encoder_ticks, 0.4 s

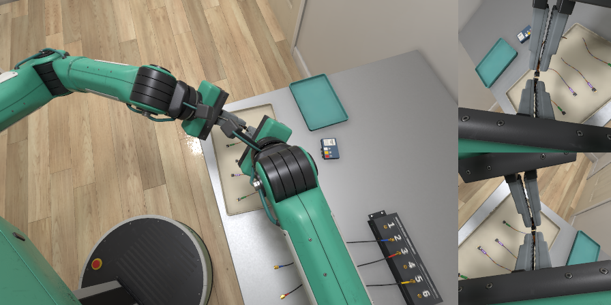R joints 70 51 -69 116 -102 55 -43, 596 -119 165, 37 59 -72, 86 8 51, 4. L joints 62 21 -65 109 -133 69 -18, 599 -78 154, 47 -56 -68, -85 -7 -52, 4. Torso joints 585. Camera 401 -262 685, 23 27 -93, 65 -76 -6
2841,2632,1260,3363,883,2678,1556,4,2752,2288,1312,3291,533,2831,1847,4,585

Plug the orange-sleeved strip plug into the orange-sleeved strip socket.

2839,2631,1260,3362,880,2676,1557,0,2751,2288,1312,3290,534,2831,1846,0,585
